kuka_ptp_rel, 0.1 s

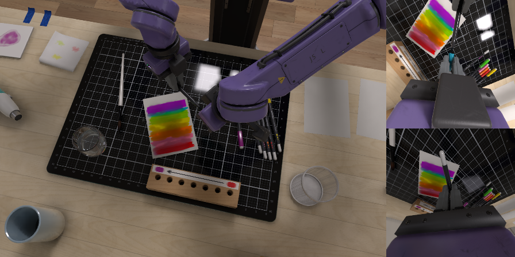R joints 134 33 52 111 -39 -72 24, 465 -92 877, 9 13 -99, -83 55 0, 8. L joints 123 11 50 74 -4 -83 -62, 532 10 879, -19 -28 -94, -83 55 0, 11. Torso joints 602. Base. Camera 791 46 1499, -33 -10 -94, -24 97 -2

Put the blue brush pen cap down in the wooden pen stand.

R: PTP_REL {A1 -0.14, A2 -0.45, A3 0.13, A4 -0.45, A5 0.20, A6 0.01, A7 -0.04}
R: GRIP(0.0)
L: GRIP(0.0)
